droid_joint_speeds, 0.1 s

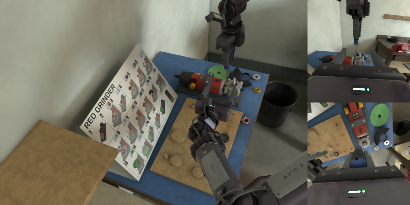R joints 112 42 -122 114 -69 12 -5, 420 -175 222, -5 2 -100, -26 -97 0, 33. L joints 48 44 -94 94 4 40 -132, 412 -54 192, 0 -100 1, -100 0 0, 75. Torso joints 848. Base. Camera 269 607 898, 36 -55 -75, -90 -43 -12

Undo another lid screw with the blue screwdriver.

[0.15, -0.14, -0.18, 0.03, 0.08, 0.03, -2.11, 1.00, 0.00, 0.00, 0.00, 0.00, 0.00, -0.01, 0.00, 0.31, 0.000, 0.000, 0.000, 0.00]
